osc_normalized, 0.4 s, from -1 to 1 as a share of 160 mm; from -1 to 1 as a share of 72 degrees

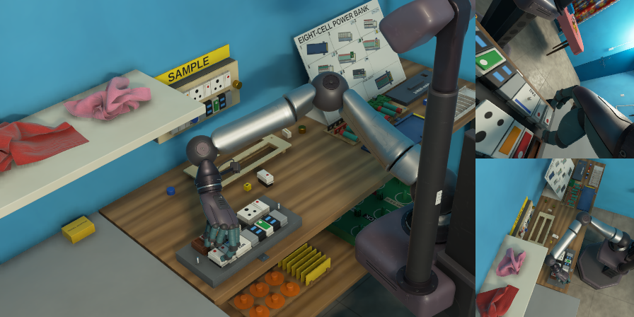R 283 467 69, -9 39 -92, -98 -22 1, 52, tips 16 13 124, 23 79 125, 6 80 125, -10 40 66, -21 39 60. Base. Camera -785 955 1148, 73 -38 -57, -50 -87 -5

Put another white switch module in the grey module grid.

[-0.002, 0.002, 0.013, -0.119, -0.028, 0.000, 0.55, -0.003, 0.063, 0.001, 0.000, -0.060, 0.001, 0.000, -0.053, 0.001, 0.000, 0.000, 0.000, 0.000, 0.000, 0.000, 0.000, 0.000, 0.000]
